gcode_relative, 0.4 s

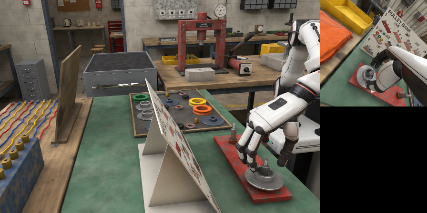R 487 552 92, 0 -1 -100, 100 -3 0, 63, tips 21 24 176, 34 108 178, 9 109 178, -14 58 91, -30 55 84. Base. Camera 854 1090 501, -12 -92 -37, -99 14 -3

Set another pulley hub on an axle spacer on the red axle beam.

G91 G1 X16.5 Y-47.7 Z54.7 A0.1 B0.1 C-1.2 S63.3
M100 (ring) 0.0 0.0 1.3
